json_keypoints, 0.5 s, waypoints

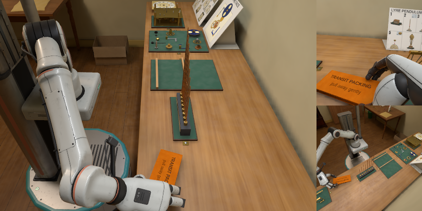R 499 -490 42, 12 48 -87, 97 -26 -1, 74, tips 22 20 177, 33 111 178, 8 120 178, -14 58 83, -30 58 75. Base. Camera 497 -870 743, 0 74 -67, 100 1 1
{"arm": {"points": [484.2, -547.1, 146.8, 453.3, -478.1, 42.5, 543.8, -502.1, 41.8], "thumb": [22.1, 20.5, 176.6], "index": [33.3, 111.1, 177.6], "middle": [8.1, 119.7, 178.2], "ring": [-13.8, 58.2, 82.6], "little": [-30.4, 58.4, 74.9]}, "base": [0.0, 0.0, 0.000]}

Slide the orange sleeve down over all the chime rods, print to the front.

{"arm": {"points": [490.3, -519.0, 241.6, 461.3, -472.9, 127.7, 537.5, -493.2, 127.4], "thumb": [23.1, 58.4, 168.6], "index": [31.8, 95.9, 175.8], "middle": [8.2, 94.6, 172.9], "ring": [-14.4, 60.6, 79.7], "little": [-30.4, 59.4, 71.9]}, "base": [0.1, -0.1, 0.000]}
